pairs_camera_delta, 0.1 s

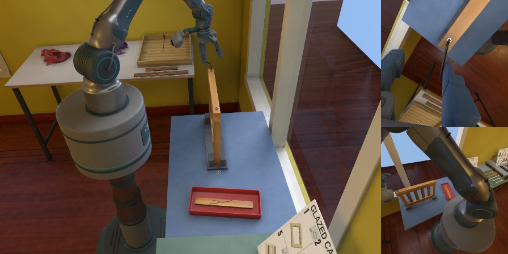R 76 -340 1579, 8 78 62, -92 29 -25, 78. Camera 1119, -6 -77 -64

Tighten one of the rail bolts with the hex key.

position x=+3 y=-2 z=-27 rotation rx=-3.0 ry=+0.9 rz=-1.3 grip=-30
